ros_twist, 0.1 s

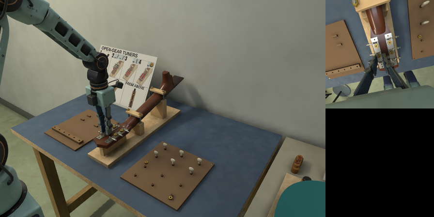R 463 144 101, 0 1 -100, 10 -99 -1, 19. Base. Camera -5 -602 672, 64 59 -50, 67 -74 -2

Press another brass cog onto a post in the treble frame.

twist: {linear: {x: -0.002, y: -0.032, z: 0.081}, angular: {x: 0.00, y: 0.00, z: 0.00}}
gripper: {position: 0.019}
cmd_vel: {linear: {x: 0.000, y: 0.000}, angular: {z: 0.00}}
